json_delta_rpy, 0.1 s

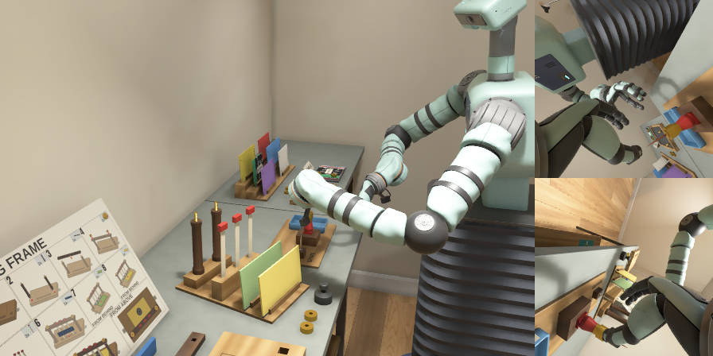R 411 110 108, 87 18 -46, -20 98 1, 52, tips 13 9 105, 18 73 106, 4 73 105. L 461 177 171, 52 -73 -44, 82 58 0, 38, tips 13 -16 104, 18 -65 106, 4 -68 105. Base. Camera 202 1491 695, 28 -90 -33, -96 -30 0

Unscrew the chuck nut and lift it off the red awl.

{"right": {"position": {"x": 2.5, "y": 1.2, "z": -4.2}, "rotation": {"roll": -0.2, "pitch": 0.1, "yaw": 0.0}, "grip": 0.58, "thumb": {"thumb_x": -0.4, "thumb_y": -4.8, "thumb_z": 0.4}, "index": {"index_x": 0.0, "index_y": 0.9, "index_z": 0.4}}, "left": {"position": {"x": -0.1, "y": -0.4, "z": -0.4}, "rotation": {"roll": -0.1, "pitch": 0.0, "yaw": -0.1}, "grip": 0.54}}
